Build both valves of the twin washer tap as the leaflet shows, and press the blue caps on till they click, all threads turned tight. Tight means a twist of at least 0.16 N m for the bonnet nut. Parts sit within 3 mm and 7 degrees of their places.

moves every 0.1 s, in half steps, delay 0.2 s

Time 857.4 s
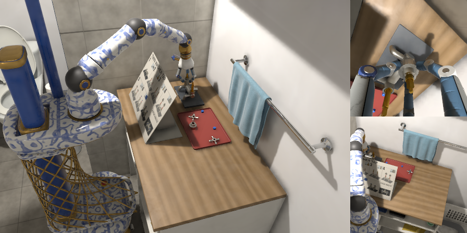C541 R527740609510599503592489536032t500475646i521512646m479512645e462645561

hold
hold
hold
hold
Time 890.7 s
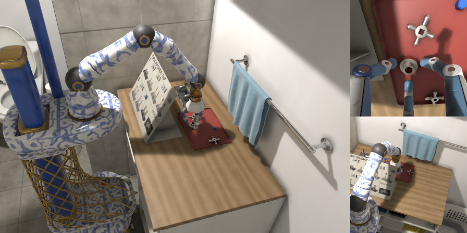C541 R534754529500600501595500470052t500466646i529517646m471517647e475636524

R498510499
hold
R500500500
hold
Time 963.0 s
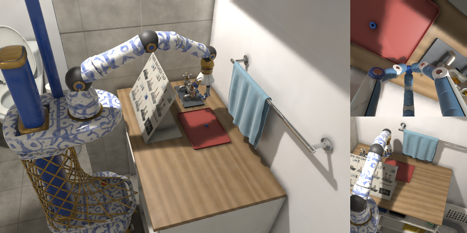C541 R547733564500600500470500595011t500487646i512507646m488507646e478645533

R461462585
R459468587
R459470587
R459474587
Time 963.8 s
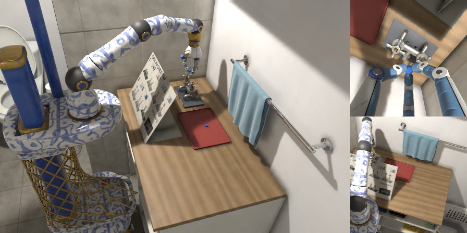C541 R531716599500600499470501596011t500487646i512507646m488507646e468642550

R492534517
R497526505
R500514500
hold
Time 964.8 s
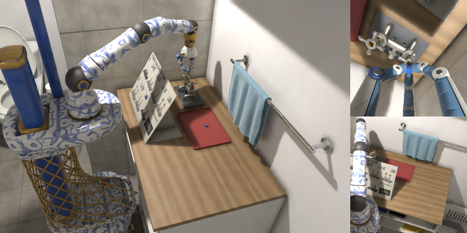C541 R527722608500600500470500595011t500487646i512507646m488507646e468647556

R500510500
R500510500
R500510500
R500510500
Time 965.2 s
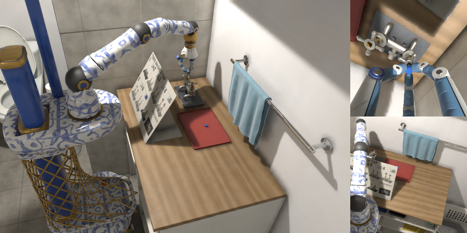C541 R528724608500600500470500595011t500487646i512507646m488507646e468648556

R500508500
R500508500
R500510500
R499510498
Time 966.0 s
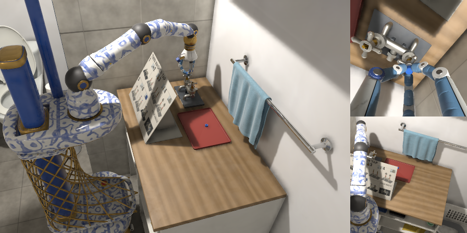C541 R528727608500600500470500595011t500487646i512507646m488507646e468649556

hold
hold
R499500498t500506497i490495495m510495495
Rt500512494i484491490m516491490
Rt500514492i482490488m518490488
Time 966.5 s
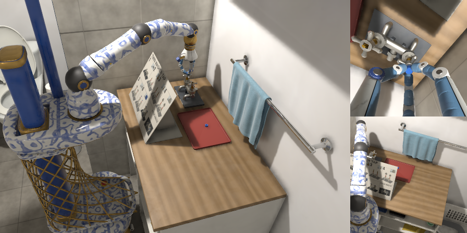C541 R528727608500600500470500595011t500487646i512507646m488507646e468649556

R500502500i482490488m518490488
R500506500t500513493
R500508500i482491489
R500508500
R500508500
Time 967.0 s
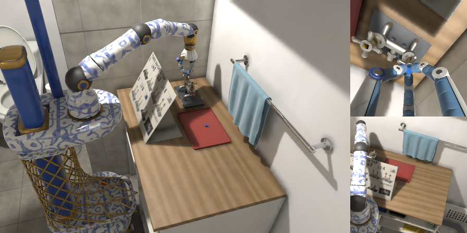C541 R528727608500600500470500595009t500488645i512506645m488507645e468649556

R498510501
R498512501
R500514500
R500516500
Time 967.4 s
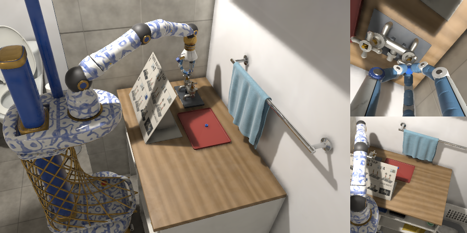C541 R527727608500600500470500596009t500488645i512506645m488506645e468649556

R500516500
R500518500
R502502501500500500500
hold
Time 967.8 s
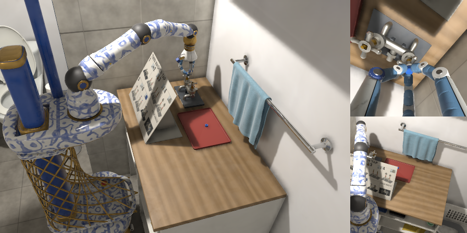C541 R527728608500600500470500595009t500488645i512506645m488506645e468649556

R500504500
hold
hold
hold
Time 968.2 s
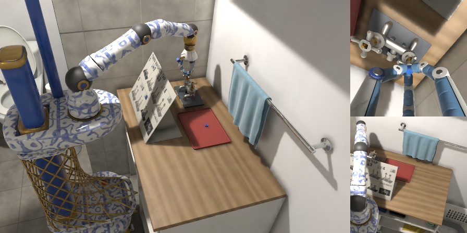C541 R528727608500600500470500595009t500488645i512506645m488506645e468649556

R500500500
hold
hold
hold
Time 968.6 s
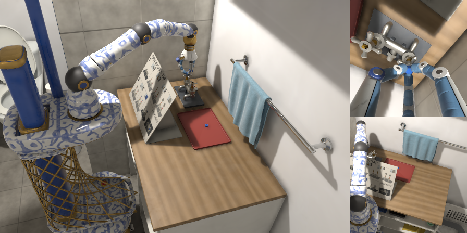C541 R527727608500600500470500595009t500488645i512506645m488506645e468648556

hold
R500500500
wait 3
Rt500509496i488493494m512493494
R500502500t500502499i497498499m503498499
R500504500t500499500i501500500m499500500
Rt500499500i501501500m499501500
Rt500498499i501501499m499501499
Rt500498499i502501499m498501499
Rt500491500i506504500m494504500
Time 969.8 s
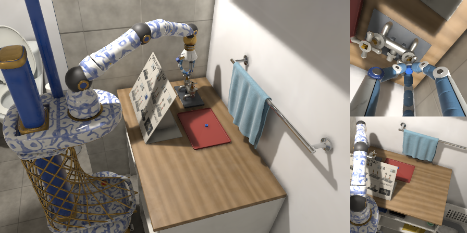C541 R527727608500600500470500595014t500486646i514507646m487507645e468648556

Rt500490501i509506501m491506501
Ri506504501m493504501
Ri504502501m496502501
Rt500498501
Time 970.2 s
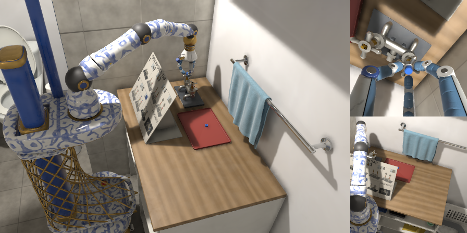C541 R527728608500600500470500595026t500479646i518510645m482510645e468648556

Rt500498501
hold
R500498500
R500494500
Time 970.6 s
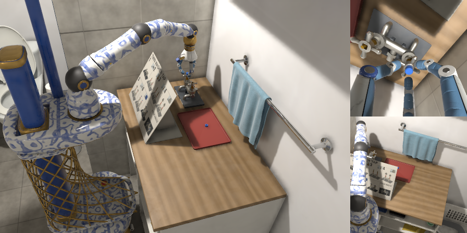C541 R527728608500600500470500595034t500475647i522512646m478512646e468648556

R500484500
R501472496
R505460482506502500500
R511460461515506500500
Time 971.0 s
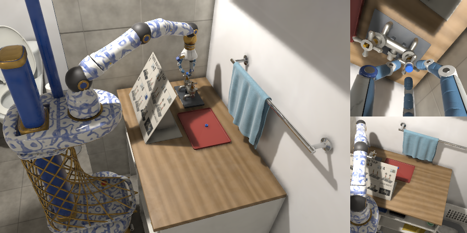C541 R528725608500600500470500595035t500474647i522512646m478512646e468648556

R521476429521510500500
R528498406525512501500
R531512395528512502500
R532520390530512502500
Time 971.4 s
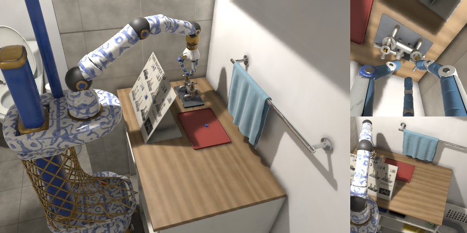C541 R530719600501600509474491596035t500474647i522512646m478512646e468638546

R532522390530512502500
R534524390528512502500
R535524392528512504500
R533526392528512504500
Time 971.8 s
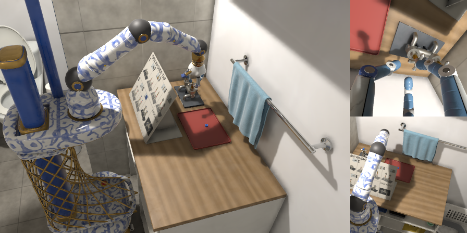C541 R538724575502595532483469593035t500474647i522512646m478512646e471631524

R532526390528512504500
R533526392528510504500
R531530393529510506500
R529538400529510506500
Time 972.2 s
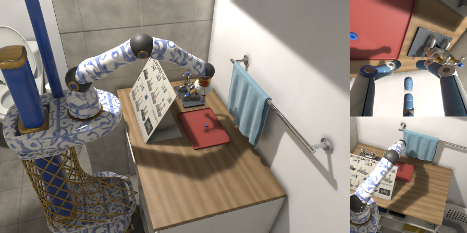C541 R545729552503586551492450586035t500474647i522512646m478512646e475635502

R526552411529510506500
R519566432527508507500
R509570462522506504500
R502562487515506502500
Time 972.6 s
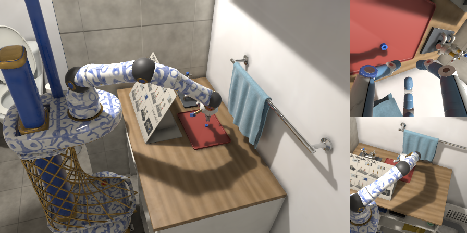C541 R551738532504574568501432574035t500474647i522512646m478512646e478650482

R499546498507504502500
R500530500
R499514502
hold
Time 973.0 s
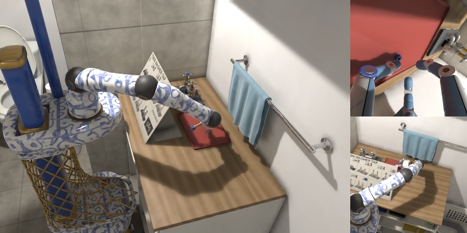C541 R552750529504567574504426567035t500474647i522512646m478512646e480665476

hold
hold
Rt500505502i501501501m499501501
Rt500512497
Rt500518492i501501500m499501500
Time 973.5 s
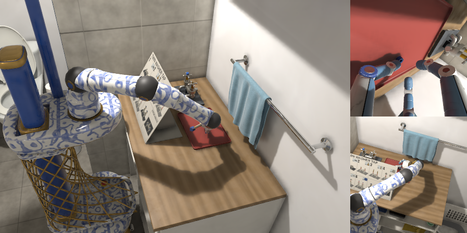C541 R552751529504567574504426567035t500474647i522512646m478512646e481666476

Rt500518491
Rt500516490
Rt500515488
Rt500514487
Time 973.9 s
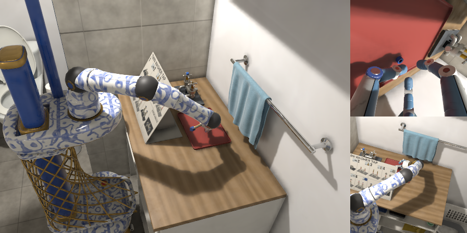C541 R552750529504567574504426567025t500491641i523513647m477513647e481666476

Rt500512489
Rt500510492
Rt500509493
Rt500509487
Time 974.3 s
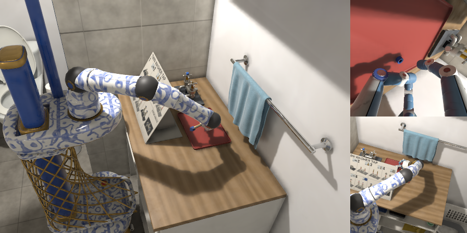C541 R552750529504567574504426567025t500509627i523513646m477513646e481666476

Rt500510489
Rt500505494
Rt500506492
Rt500503494
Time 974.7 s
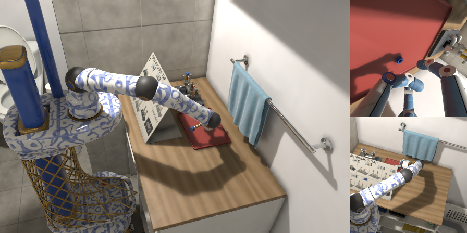C541 R552750529504567574504426567033t500521614i523513646m477513646e481666476

Rt500503495
Rt500501496
hold
Rt500501497
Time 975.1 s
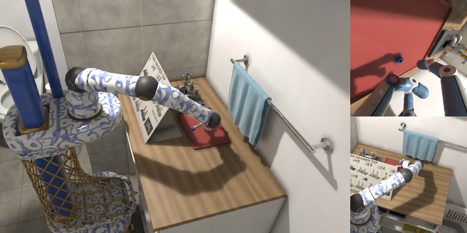C541 R552750529504567574504426567037t500526607i523513646m477513646e481666476

Rt500501496
hold
Rt500500497
Rt500500497
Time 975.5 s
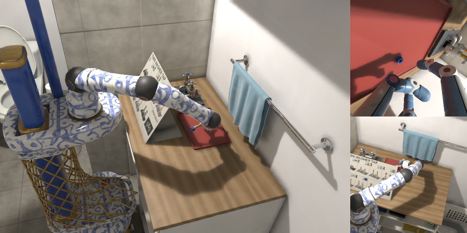C541 R552750529504567574504426567038t500527603i523513646m477513646e481666476

Rt500500498
Rt500501500
R500502500t500500501
R501514498t500500501
R501528498t500500501
R501538498t500500502
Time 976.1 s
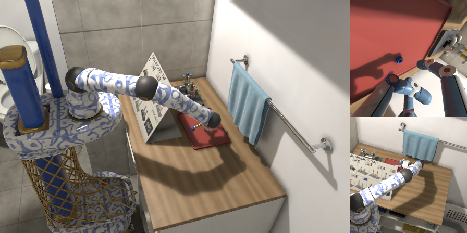C541 R552751529504567574504426567038t500528600i523513646m477513646e481666476

R499536498
R499526498
R500516500
R500508500t500500499
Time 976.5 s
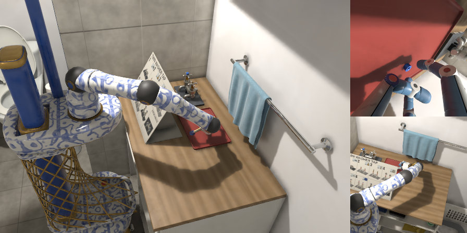C541 R552757529504567574504426567038t500528601i523513646m477513646e482672477

R500502500
hold
Rt500500501
hold
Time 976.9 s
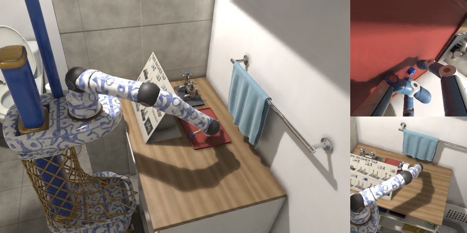C541 R552760529504567574504426567038t500528601i523513646m477513646e482674477

R500500500
R500502500
Rt500500499
R500502500
R500502500
R498502501t500500501
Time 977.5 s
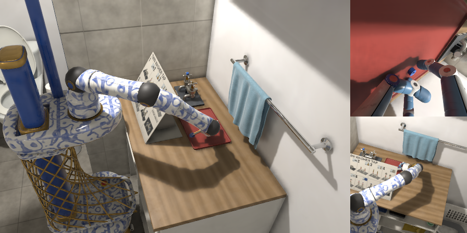C541 R552760529504567574504426567038t500528602i523513646m477513646e482674477

R498502501
R500500500
Rm501499500
Rt500500499
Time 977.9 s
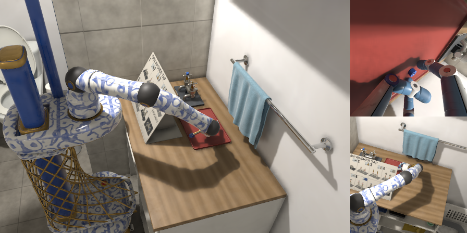C541 R552761529504567574504426567038t500528602i523513646m477514646e482674477

hold
Rm501498500
Rt500500501
Rm501497500
R500496500
R500492500m501497500
Rt500500499m501499500
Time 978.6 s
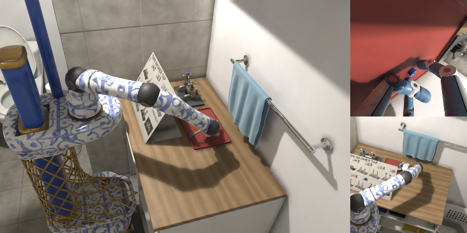C541 R552761529504567574504426567038t500528603i523513646m477513647e482674477

Rm500501500
Rm499502500
hold
Rt500500501i498499501m503499500
Rm503499501
hold
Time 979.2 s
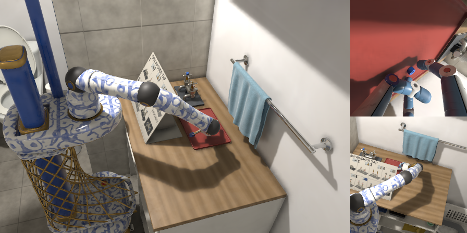C541 R552760529504567574504426567038t500528602i523513646m477512647e482674477

Rt500500499i498499500m502499500
Ri498499500m503499500
Rm503498500
Rt500500501i498499500
Ri498499501m503498500
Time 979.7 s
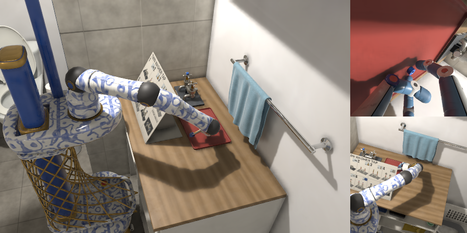C541 R552760529504567574504426567033t500528602i521512647m481511647e482674477

Ri498499500m504498499
Ri497498500
Rt500500499i496498499m504498499
Rm504497499
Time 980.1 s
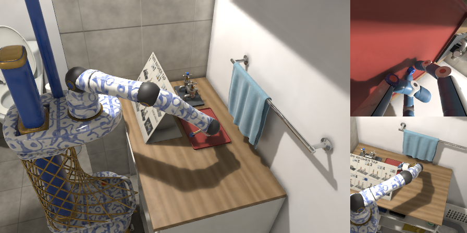C541 R552760529504567574504426567030t500528603i519511648m483509648e482674477

Ri497498499
Rt500500501i497498500m503497499
R500498500t500500501
Ri497499499m502497498
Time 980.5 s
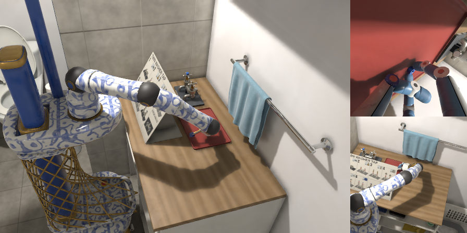C541 R552760529504567574504426567026t500528602i516509647m487508647e482674477

R500498500i495498498
R500498500t500500499i494498498m501499499
R500496500i494499497m501501499
Ri494500498m501503500
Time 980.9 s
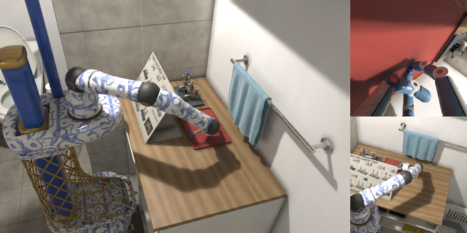C541 R552759529504567574504426567024t500528603i515508647m487506646e482673477

Rm502504500
R498498501t500500501m504503500
hold
hold
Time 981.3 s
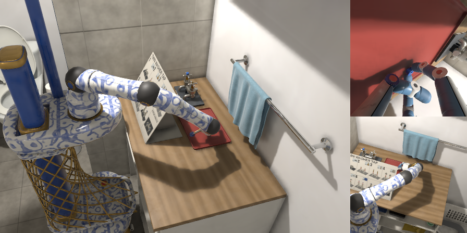C541 R552759529504567574504426567025t500528602i513508647m484508647e482673477

Rt500500499i501500500m502497499
Ri502499500m504495497
R500500500m504494498
Rm504495498
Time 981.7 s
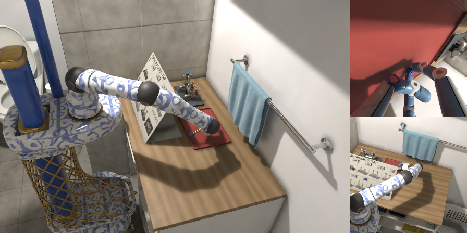C541 R552759529504567574504426567025t500528603i513508647m484510648e482673477

Rt500500501i498499500m504498499
Ri495500499m504501499
Ri494501499m502504500
hold
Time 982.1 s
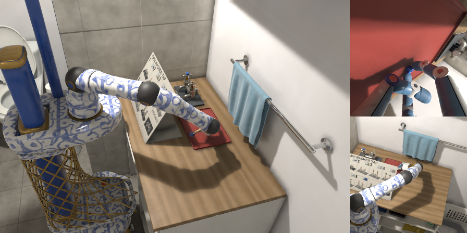C541 R552759529504567574504426567024t500528602i516507647m487504646e482673477

hold
R500488500
R499476498
R497464488492502500500
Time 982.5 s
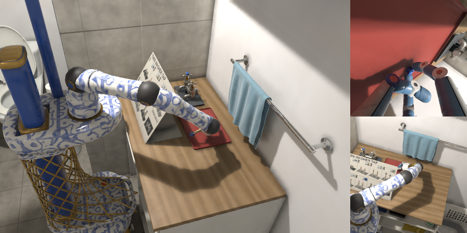C541 R552759529504567574504426567025t500528603i514509648m486508647e482673477

R493460477481502499500
R484468459471504502500
R478482442466506504500
R476490432459506504500
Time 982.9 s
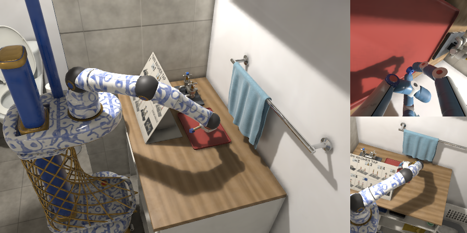C541 R551752526505572569505430572025t500528603i514509648m486508647e480664477

R473492431457504504500
R474494433458504506500
R476494434458506506500
R476494434458506506500
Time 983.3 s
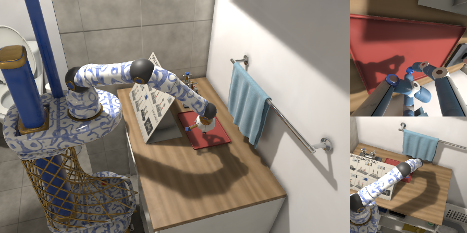C541 R546750512506588547510453587025t500528603i514509648m486508647e477648481

R474494435458506506500
R474496435459506508500
R474496435459506508500
R476496434457506509500
